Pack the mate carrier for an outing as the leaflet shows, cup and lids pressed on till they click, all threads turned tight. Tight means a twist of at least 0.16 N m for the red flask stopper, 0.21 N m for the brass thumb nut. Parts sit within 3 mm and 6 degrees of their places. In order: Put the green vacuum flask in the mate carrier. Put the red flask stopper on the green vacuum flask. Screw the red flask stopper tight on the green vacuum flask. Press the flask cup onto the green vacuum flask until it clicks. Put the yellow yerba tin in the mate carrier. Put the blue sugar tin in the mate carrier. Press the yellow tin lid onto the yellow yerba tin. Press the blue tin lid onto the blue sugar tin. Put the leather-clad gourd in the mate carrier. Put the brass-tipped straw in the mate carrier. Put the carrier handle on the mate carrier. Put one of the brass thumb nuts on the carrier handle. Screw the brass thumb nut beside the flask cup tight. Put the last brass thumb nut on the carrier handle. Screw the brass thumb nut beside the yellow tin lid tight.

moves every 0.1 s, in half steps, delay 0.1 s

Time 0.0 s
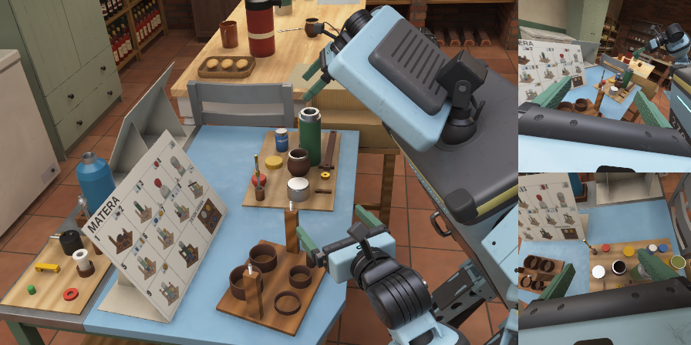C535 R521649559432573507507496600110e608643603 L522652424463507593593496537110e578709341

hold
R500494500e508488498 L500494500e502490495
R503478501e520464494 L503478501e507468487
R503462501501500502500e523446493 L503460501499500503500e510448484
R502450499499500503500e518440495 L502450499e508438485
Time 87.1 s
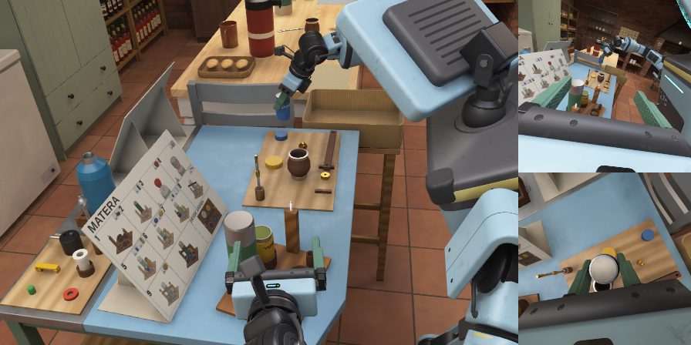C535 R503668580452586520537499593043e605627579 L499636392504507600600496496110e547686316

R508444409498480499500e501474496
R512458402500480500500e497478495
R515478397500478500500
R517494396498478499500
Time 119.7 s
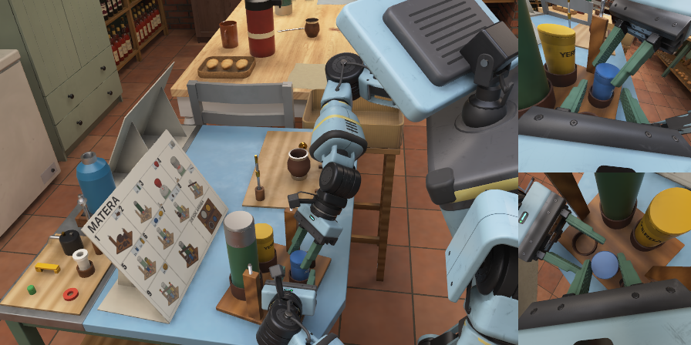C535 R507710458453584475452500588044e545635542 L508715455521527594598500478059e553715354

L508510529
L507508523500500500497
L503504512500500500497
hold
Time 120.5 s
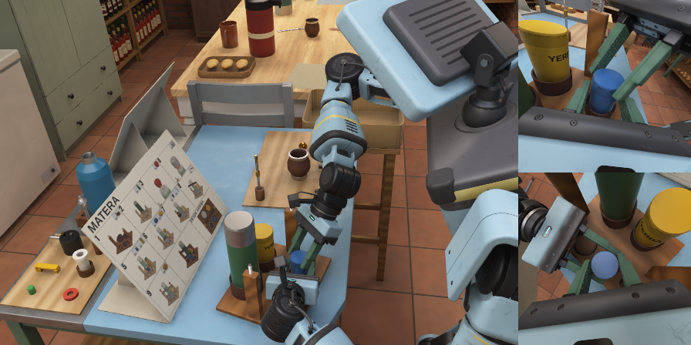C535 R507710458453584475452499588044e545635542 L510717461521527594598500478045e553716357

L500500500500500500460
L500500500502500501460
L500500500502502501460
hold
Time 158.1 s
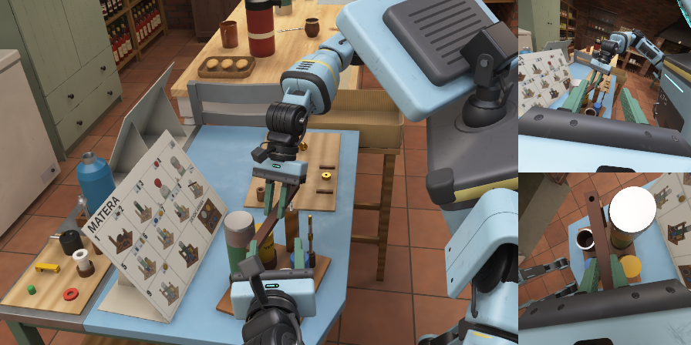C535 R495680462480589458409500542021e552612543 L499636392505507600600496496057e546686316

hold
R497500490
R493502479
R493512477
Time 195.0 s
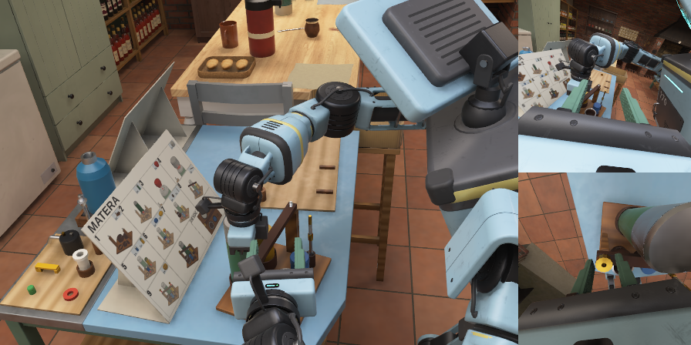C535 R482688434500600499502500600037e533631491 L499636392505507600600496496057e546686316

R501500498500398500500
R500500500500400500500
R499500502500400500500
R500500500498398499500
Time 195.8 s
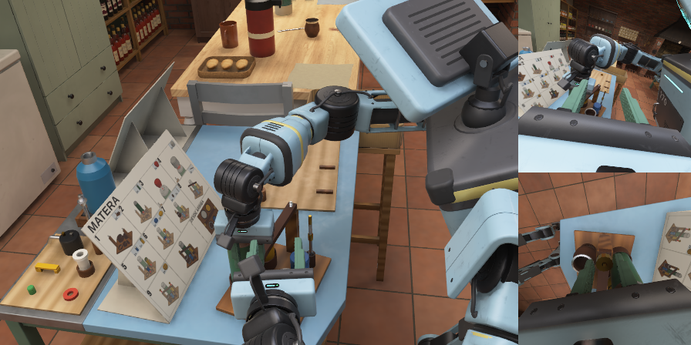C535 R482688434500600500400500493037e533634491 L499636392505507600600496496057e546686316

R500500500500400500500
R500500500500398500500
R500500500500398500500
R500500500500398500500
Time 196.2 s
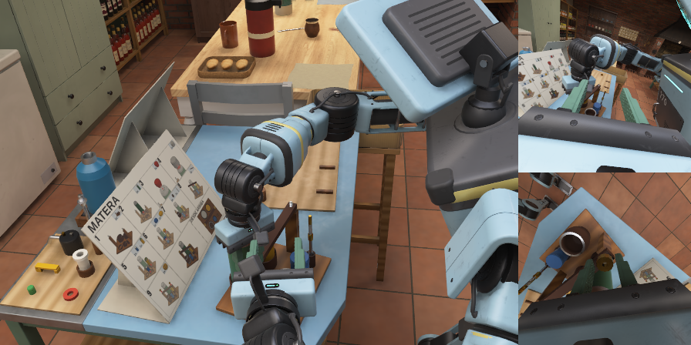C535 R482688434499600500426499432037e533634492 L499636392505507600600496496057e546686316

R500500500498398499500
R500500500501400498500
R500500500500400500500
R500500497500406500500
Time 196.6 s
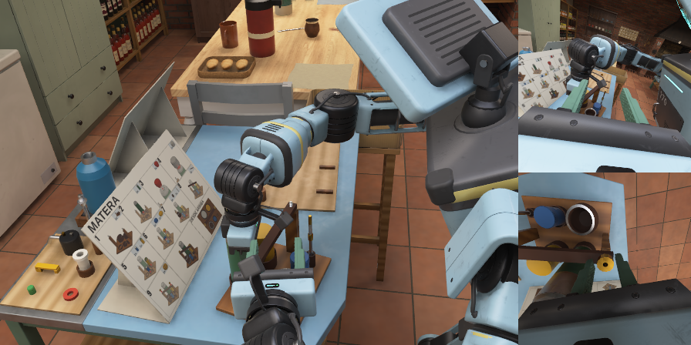C535 R482688434500600500495500400037e533635492 L499636392505507600600496496057e546686316

R500500500500442500500
R500500500500480500500
hold
R500500500500500500479
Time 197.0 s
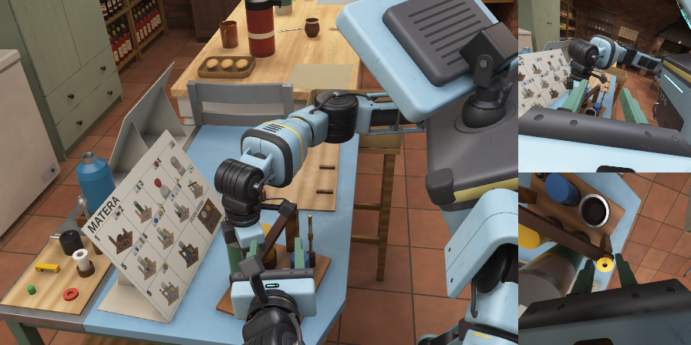C535 R482688434500600500530500405037e533635492 L499636392505507600600496496057e546686316

hold
hold
hold
R500500500500508500500
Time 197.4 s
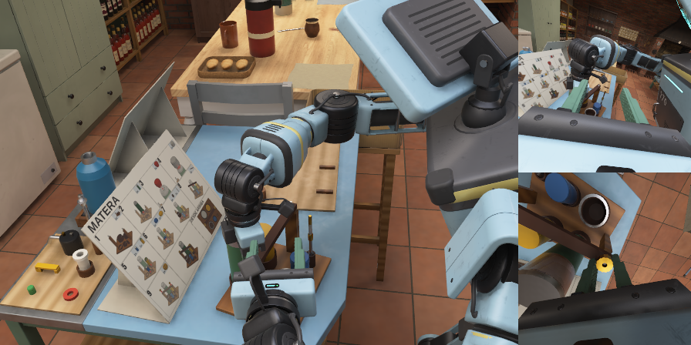C535 R482688434500600499531500405027e533635492 L499636392505507600600496496057e546686316

R500500500500544500500
R500500500500584500500
R500500500500602500500e500490497
R500500500500604500500
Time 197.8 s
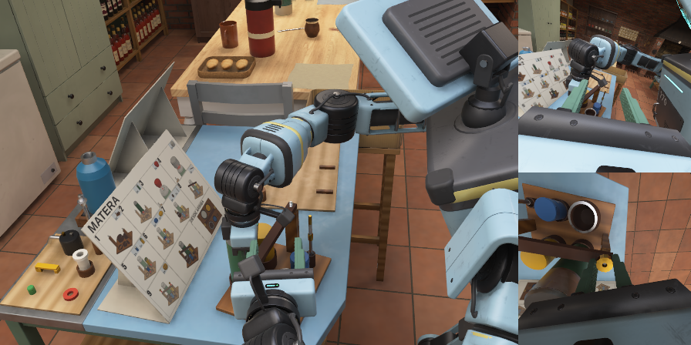C535 R482688433500600499487499401027e533635492 L499636392505507600600496496057e546686316

R500500500500604500500
R499500502500604500500
R499500502500604500500
R499500502500604500500
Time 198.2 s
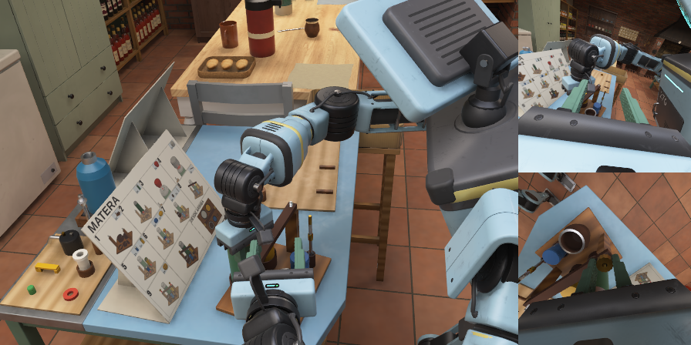C535 R482688433500600499420499439027e533634491 L499636392505507600600496496057e546686316

R499500502500604500500
R500500500500606500500
R502500501500606500500
R502500501500604500500
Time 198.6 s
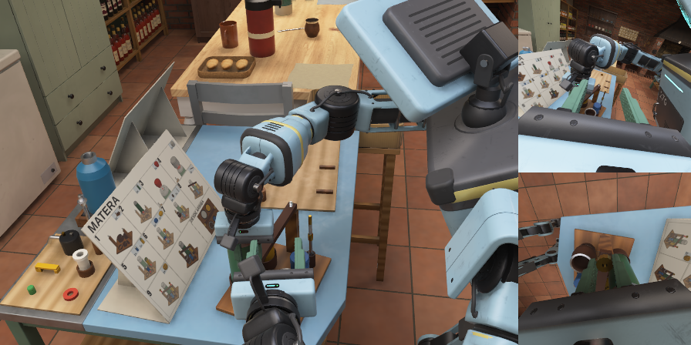C535 R482688433500600499403500525027e533633491 L499636392505507600600496496057e546686316

R502500501501604498500
R502500501501604498500
R502500501500604500500
R502500501500604500500
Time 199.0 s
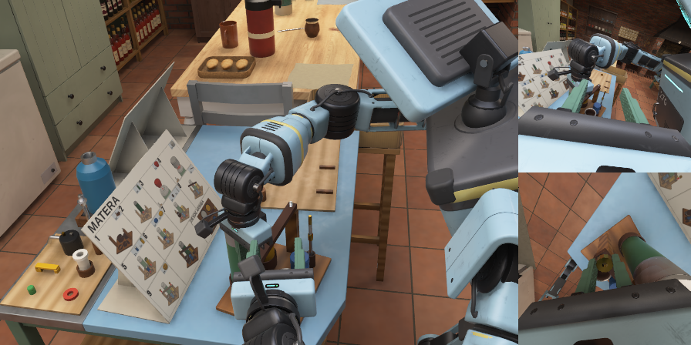C535 R482688433500600499442500581027e533632491 L499636392505507600600496496057e546686316

R502500501501604498500
R502500501501604498500e502490497
R502500501500604500500
R502500501500604500500
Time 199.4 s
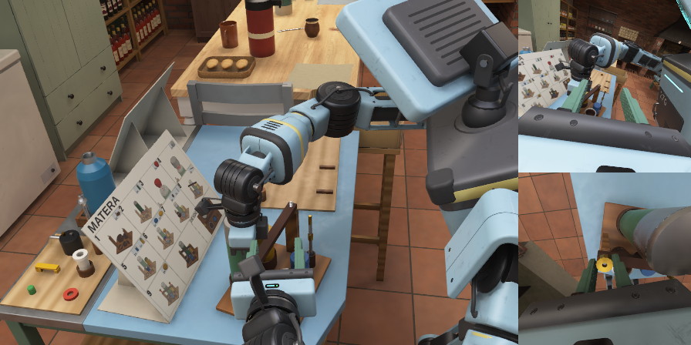C535 R482688433500600499518501598027e533631491 L499636392505507600600496496057e546686316

R502500501501604498500
R502498501501606498500
R502498501500606500500
R500498500500604500500
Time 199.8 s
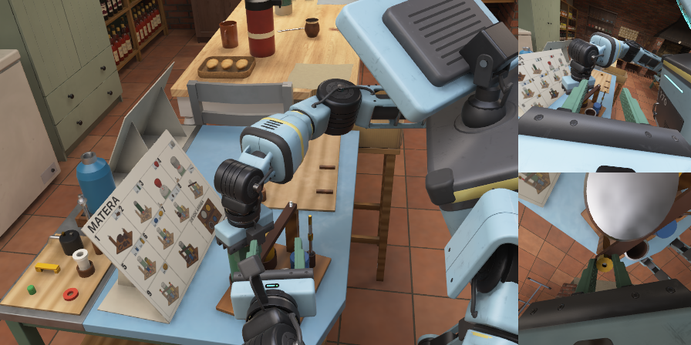C535 R482688434499600499588501547027e533629491 L499636392505507600600496496057e546686316

R500498500501604498500
R500498500501596498500
R500498500500560500500
R500498500500522500500
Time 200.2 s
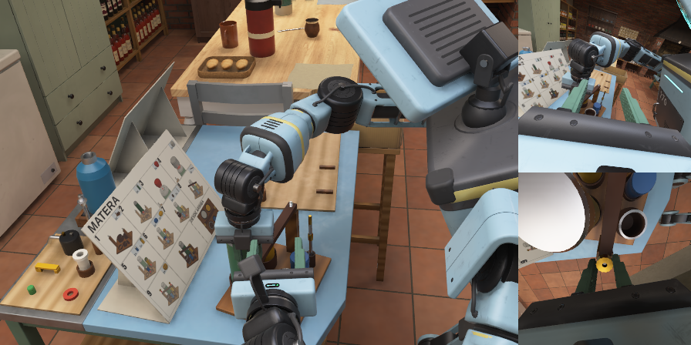C535 R482688434500600499599500487027e533628491 L499636392505507600600496496057e546686316

hold
hold
R500498500500500500510
hold
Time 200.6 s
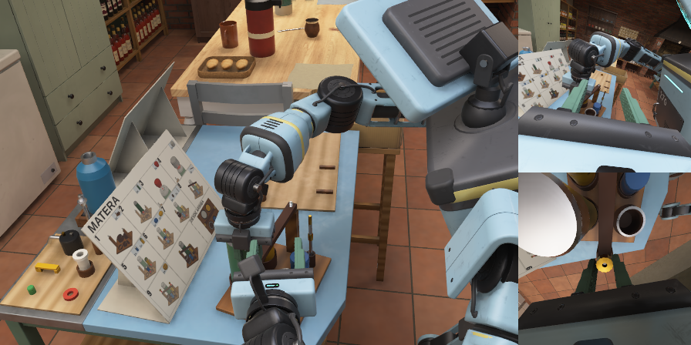C535 R482688434499600499598500482027e533628491 L499636392505507600600496496057e546686316

hold
hold
R500502500501496498500
R500502500501482498500
R500502500500464500500
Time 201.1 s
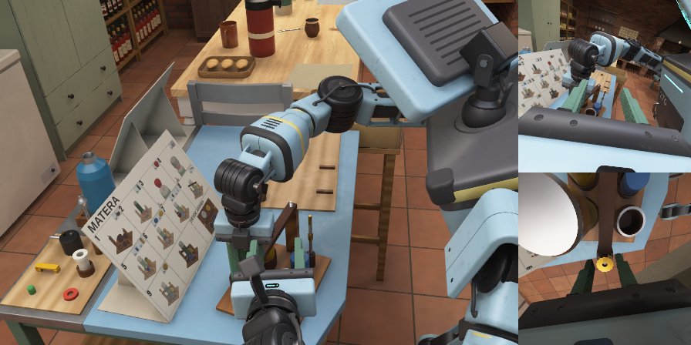C535 R482688434500600500599500485037e533628490 L499636392505507600600496496057e546686316

R500502500500434500500
R502500501500408500500
R500500500500398500500
R500500500500396500500
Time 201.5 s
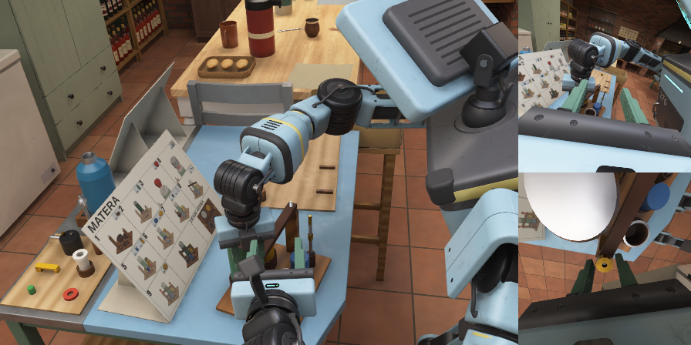C535 R482688434500600500592500540037e533630491 L499636392505507600600496496057e546686316

R501500498500394500500
R500500500500394500500
R500500500498394499500
R499500502498394499500
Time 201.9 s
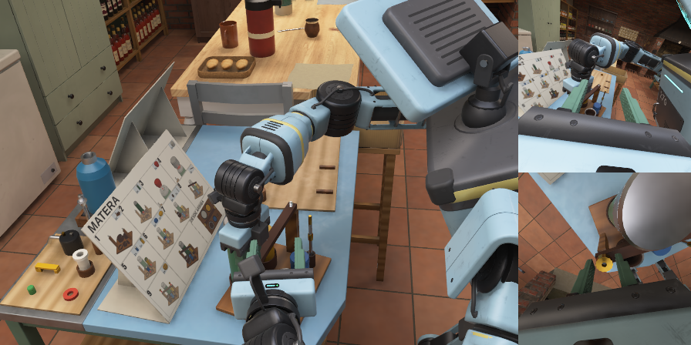C535 R482688433500600500544500590037e533631491 L499636392505507600600496496057e546686316

R499500502500394500500
R501500498500396500500
R501500498500396500500
R500500500500394500500
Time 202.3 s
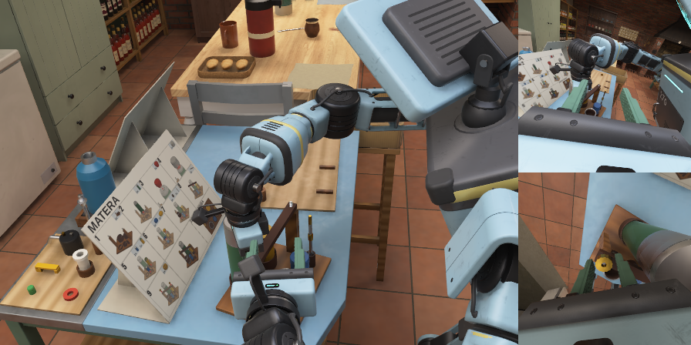C535 R482688434500600500465500594037e533632491 L499636392505507600600496496057e546686316

R500500500500394500500
R500500500500394500500
R500500500500394500500
R500500500498396499500
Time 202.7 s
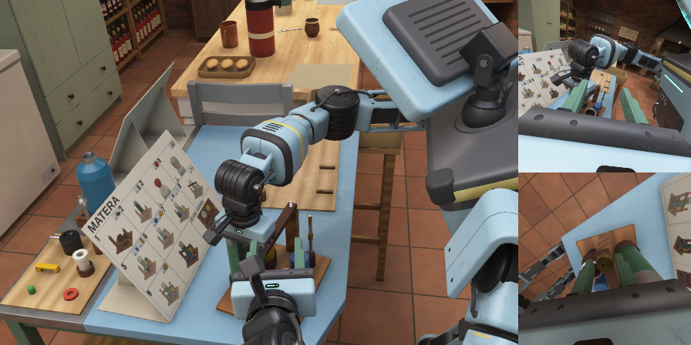C535 R482688434500600500408500540037e533633491 L499636392505507600600496496057e546686316

R500500500498396499500
R500500500500394500500
R500500500500394500500
R500500500500394500500
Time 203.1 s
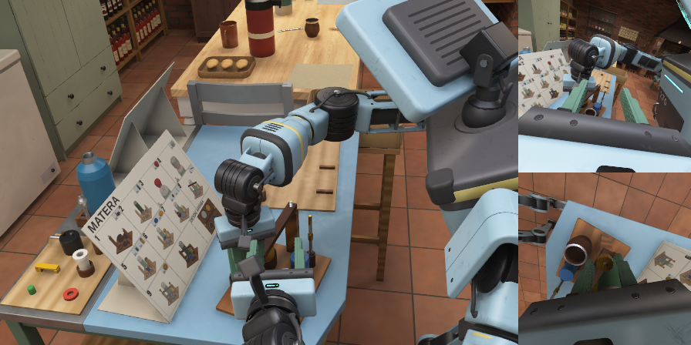C535 R482688434500600499408499461037e533634492 L499636392505507600600496496057e546686316

R500500500500396500500
R500500500500396500500
R500500500500394500500
R500500500500394500500
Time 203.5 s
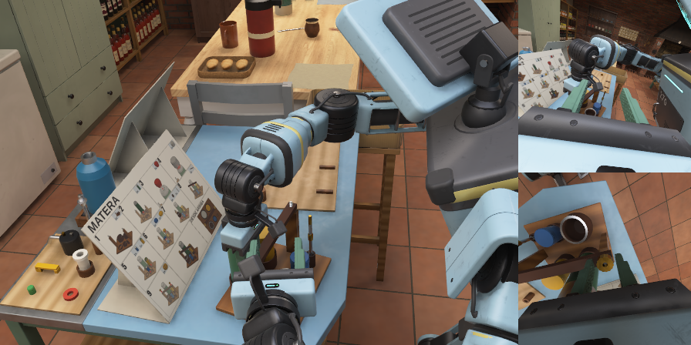C535 R482688434500600499464499407037e533635492 L499636392505507600600496496057e546686316

R498500499500394500500
R498500499500402500500
R500500500500440500500
hold
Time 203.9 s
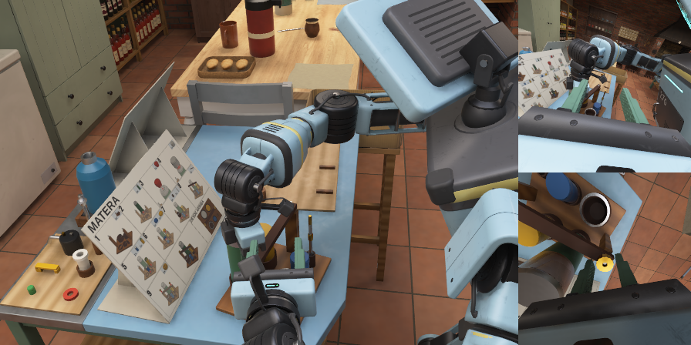C535 R482688434500600499541499409037e533636492 L499636392505507600600496496057e546686316

hold
R501500498501500498463
hold
R500500500500500500500
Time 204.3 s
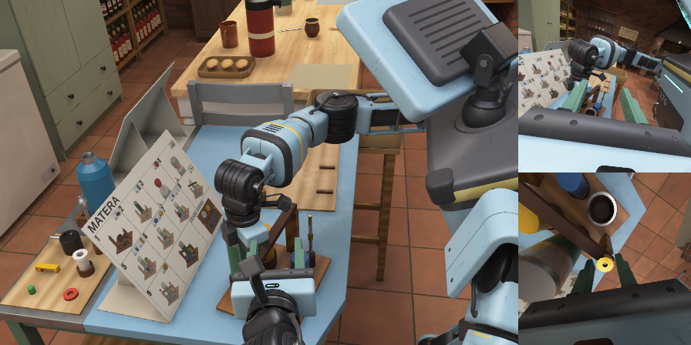C535 R482688434500600500549500413030e533636491 L499636392505507600600496496057e546686316

hold
R500500500500508500500
R500500500500546500500
R500500500500584500500
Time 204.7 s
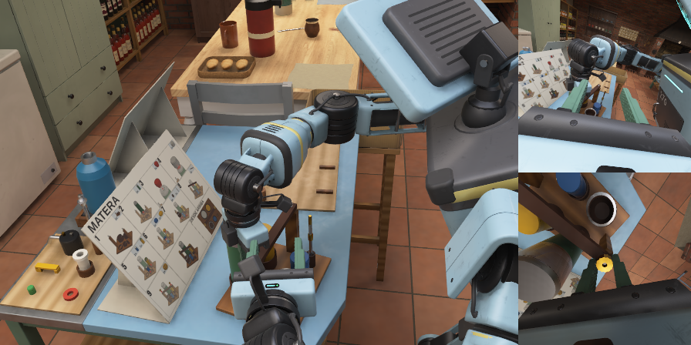C535 R482688434500600500543500410027e533636491 L499636392505507600600496496057e546686316

R500500500500602500500
R500500500502606501500e500490497
R500500500502606501500
R500500500502606501500
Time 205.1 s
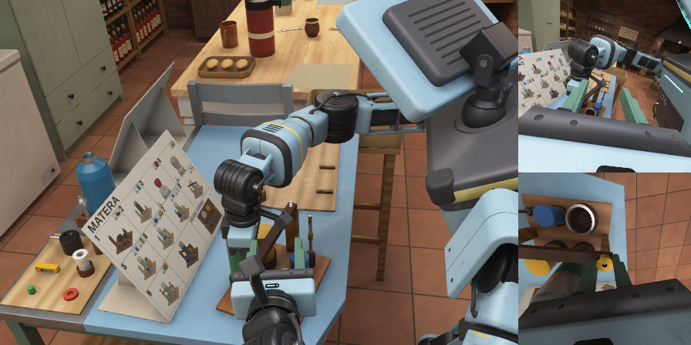C535 R482688433500600499468499405027e533634491 L499636392505507600600496496057e546686316

R500500500502606501500
R499500502500604500500
R499500502500606500500
R499500502500606500500
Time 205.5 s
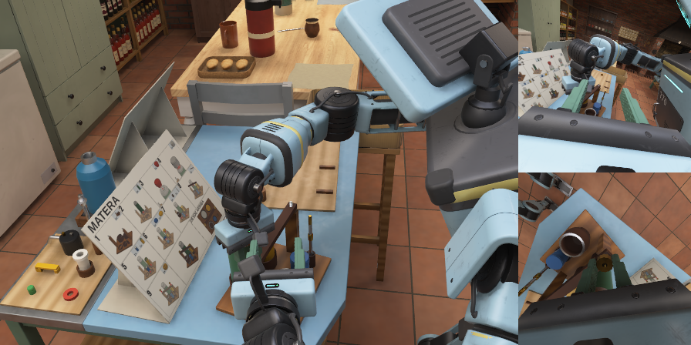C535 R482688433500600499414499449027e533634491 L499636392505507600600496496057e546686316

R500500500500606500500
R502500501500606500500
R502500501500606500500
R502500501500606500500
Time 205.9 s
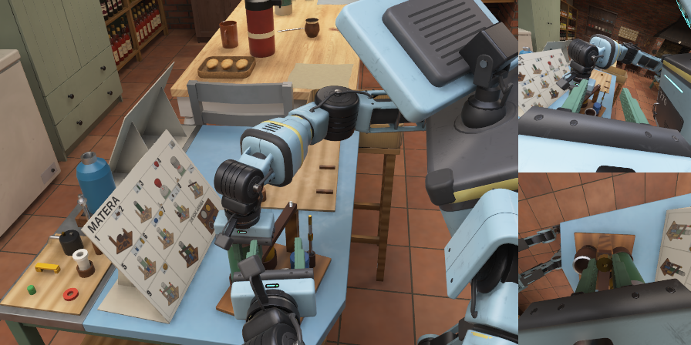C535 R482688433500600499407500537027e533633492 L499636392505507600600496496057e546686316

R502500501500606500500
R502500501501604498500
R502500501501604498500
R502500501502606501500e501488498
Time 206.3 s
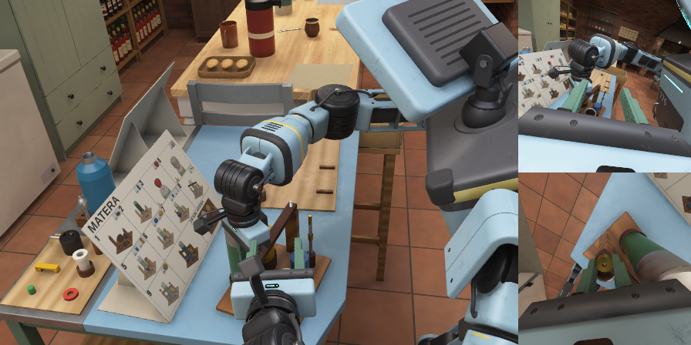C535 R482688433500600499453501588027e533633491 L499636392505507600600496496057e546686316

R502500501502606501500
R502500501501604498500
R502500501501594498500
R502500501501582498500
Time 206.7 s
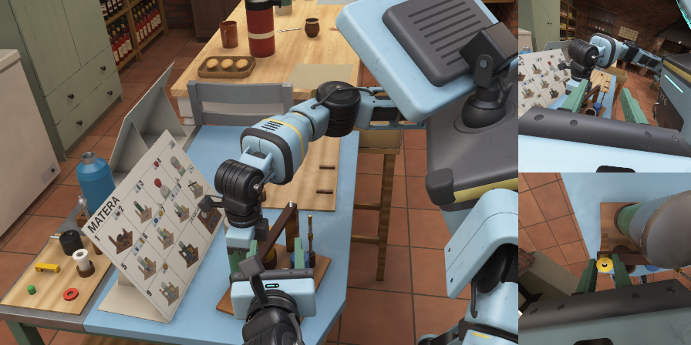C535 R482688433499600499531501595027e533631491 L499636392505507600600496496057e546686316

R502500501501576498500
R502500501501574498500
R500500500501576498500
R500500500500578500500
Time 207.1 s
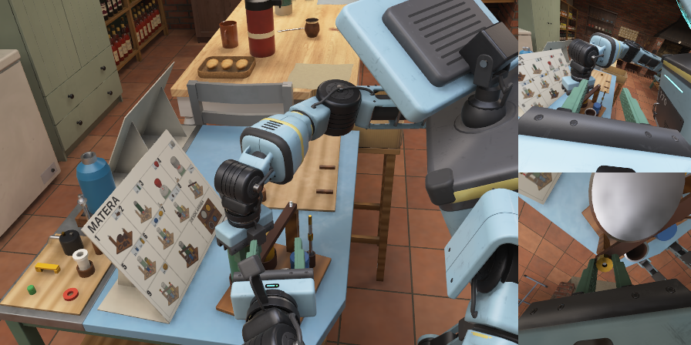C535 R482688434500600499579501562027e533630491 L499636392505507600600496496057e546686316

R500500500500578500500
R500498500500572500500
R500498500500546500500
hold
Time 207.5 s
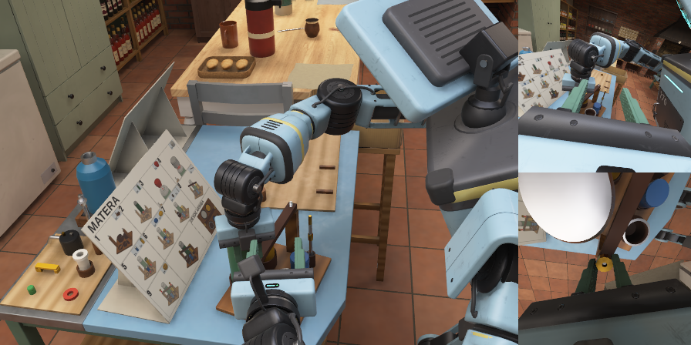C535 R482688433500600499599500511027e533629491 L499636392505507600600496496057e546686316

hold
hold
R500500503500504500511
hold
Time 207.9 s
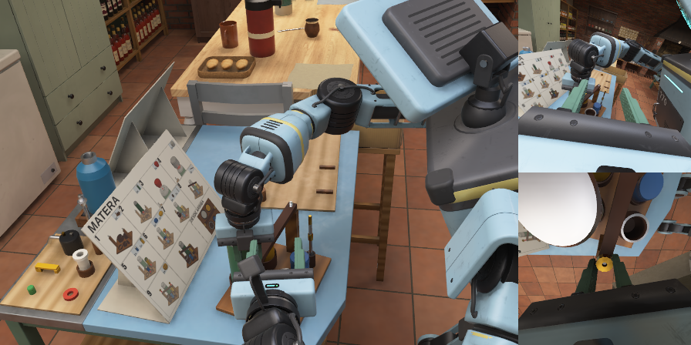C535 R482688433500600499600500504027e533629491 L499636392505507600600496496057e546686316

hold
hold
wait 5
R501502498
hold
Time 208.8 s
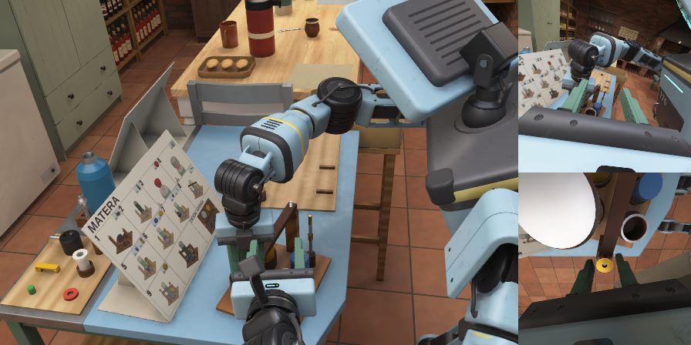C535 R482688434500600499600500503038e533629491 L499636392505507600600496496057e546686316

hold
hold
R500486500
R499470502
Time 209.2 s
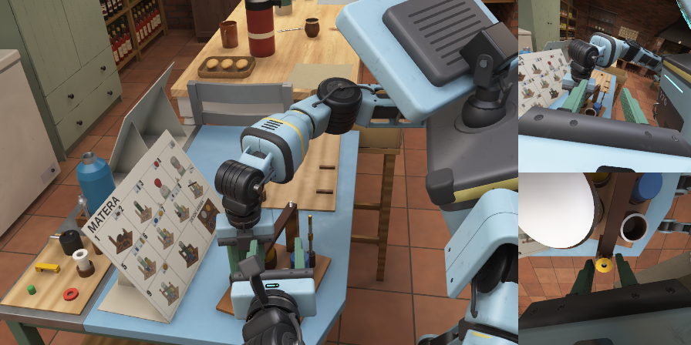C535 R482688434500600499600500503038e533628491 L499636392505507600600496496057e546686316

R499446504503498500500
R501426511
R508416529503498500500
R512422556503496500500
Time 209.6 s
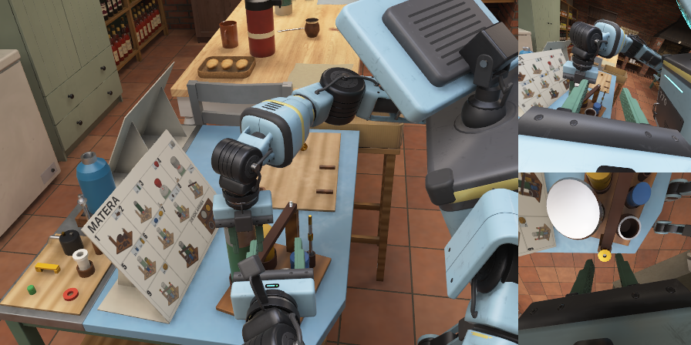C535 R482675436500600501600500504038e534623491 L499636392505507600600496496057e546686316

R517442578503496500500
R520466593503496500500
R524484601504496498500
R524494604506496499500
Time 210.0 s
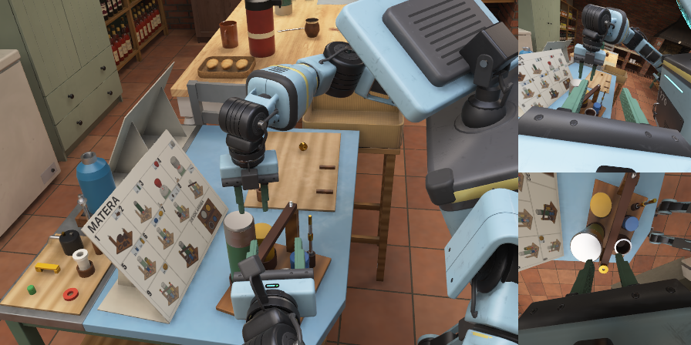C535 R486664453499600503600501507038e537615506 L499636392505507600600496496057e546686316

R524500604506496499500
R524500604504496498500
R523500603504496498500
R522500604506494499503
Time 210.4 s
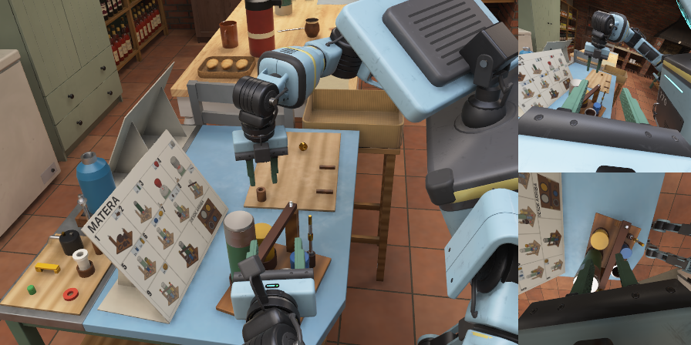C535 R492664479499600507599500511038e545613532 L499636392505507600600496496057e546686316

R524500604506494499500
R524498604506496499500
R524498604506496499500
R524500604506494499503
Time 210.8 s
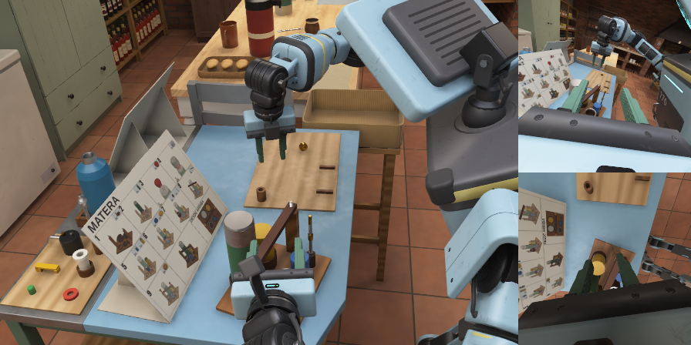C535 R497663500498599510599500514041e552613544 L499636392505507600600496496057e546686316

R523500603506494502500
R523500603506496502500
R524498604506496499500e557502548
R524498604506494499500
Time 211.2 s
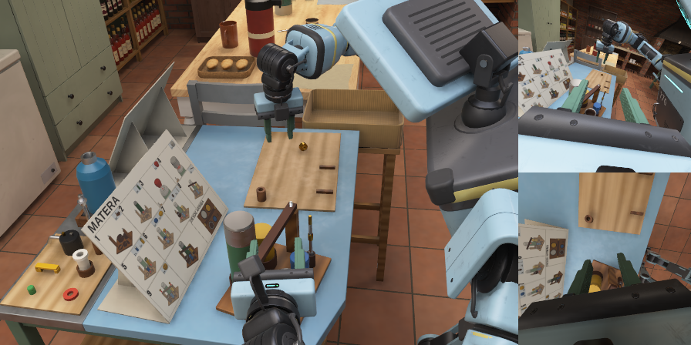C535 R502664523497599514598501518044e564616558 L499636392505507600600496496057e546686316

R523500603506494499500
R523504603506494499504
R523510603506496502500
R523518603506496502500
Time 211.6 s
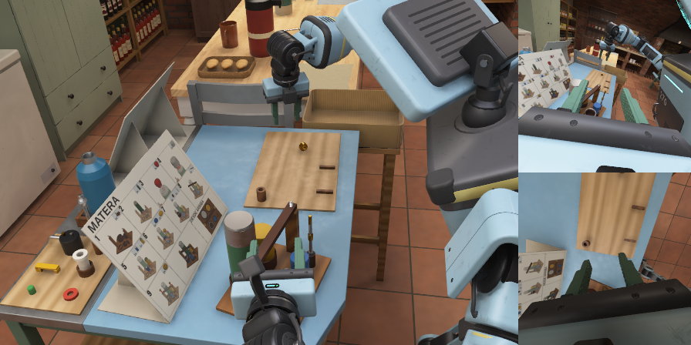C535 R507664546496598518597500523048e577618567 L499636392505507600600496496057e546686316

R523526600506494499500
R521534596506494499503e548520523
R520544593506496502500e545520521
R521552589506496502500
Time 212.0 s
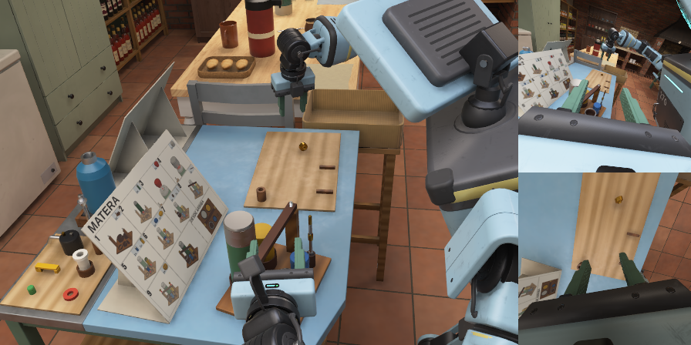C535 R512671568494598521596500527051e588623574 L499636392505507600600496496057e546686316

R521562583504496501500
R517570578504496501500
R515574571504496501500
R514580565503496502503
